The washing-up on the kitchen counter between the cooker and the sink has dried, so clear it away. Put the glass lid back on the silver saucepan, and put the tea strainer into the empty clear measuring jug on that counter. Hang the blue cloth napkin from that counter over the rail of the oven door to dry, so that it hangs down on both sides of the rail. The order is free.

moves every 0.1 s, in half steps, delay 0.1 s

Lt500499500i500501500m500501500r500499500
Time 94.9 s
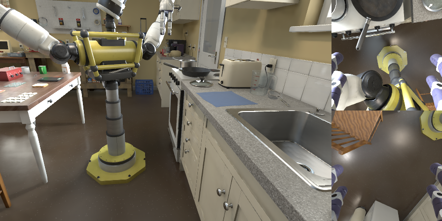C521 R284502440500600500579500561201t529383735i529616735m471616735r471384735e230450540 L500491665500600500497500400202t529617735i529383735m471383735r471617734e495445777

L508506491t500488500i500512500m500512500r500488500e521502494
L522514479r500488500e552506482
L537524464t500490500i500511500m500511500r500489500e562502472
L546528455t500494500i500511500m500511500r500489500
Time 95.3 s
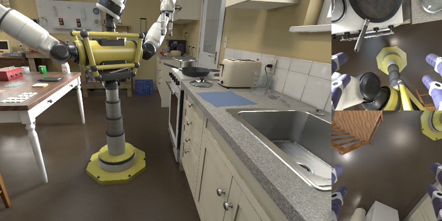C521 R284502440500600500579500561201t529383735i529616735m471616735r471384735e230450540 L503493662500600500497500400185t529605735i529395735m471395735r471605735e500445775

L547530451t500495500i500511500m500511500r500489500
L547530451t500494500i500511500m500511500r500489500
L551530450t500493500i500511500m500511500r500489500
L551530452t500492500i500511500m500511500r500489500
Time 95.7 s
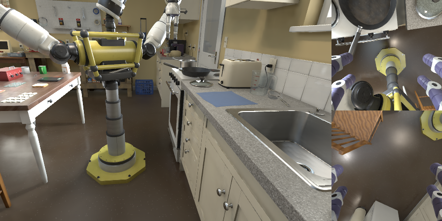C521 R284502440500600500579500561201t529383735i529616735m471616735r471384735e230450540 L513499652499600501497501400164t529597735i529408735m471408735r471592735e509442767

L549530452t500492500i500511500m500511500r500489500
L549530450t500492500i500511500m500511500r500489500e536494466
L549530450t500491500i500511500m500511500r500489500e557510463
L551530450t500491500i500511500m500512500r500488500e557512463
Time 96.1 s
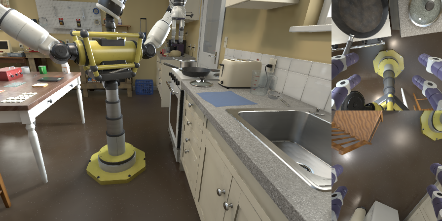C521 R284502440500600500579500561201t529383735i529616735m471616735r471384735e230450540 L523505642499600501497501400139t529587735i529422735m471422735r471578735e516440758

L551532452t500491500i500512500m500512500r500488500e543504463
L549528452t500491500i500512500m500512500r500488500
L549530450t500490500i500512500m500512500r500488500
L551530450t500490500i500512500m500512500r500488500
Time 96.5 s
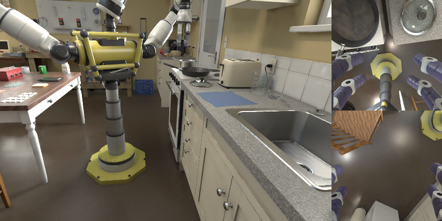C521 R284502440500600500579500561201t529383735i529616735m471616735r471384735e230450540 L534512632499600501497501400112t529575735i529437735m471437735r471563735e526440749

L549530452t500489500i500512500m500512500r500488500
L549530452t500489500i500512500m500512500r500488500e545514461
L549530450t500488500i500512500m500512500r500488500e553524460
L553532452t500488500i500513500m500513500r500487500e542514458
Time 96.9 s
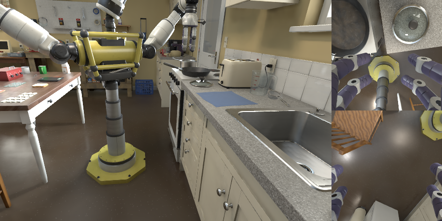C521 R284502440500600500579500561201t529383735i529616735m471616735r471384735e230450540 L544518621499600501497501400084t529560735i529451735m471451735r471548735e533439739

L551530452t500488500i500513500m500513500r500487500e528502456
L547528451t500487500i500513500m500513500r500487500e520498457
L549530450t500487500i500506500m500506500r500494500e522502455
L551530450t500487500i500506500m500506500r500494500e540520456
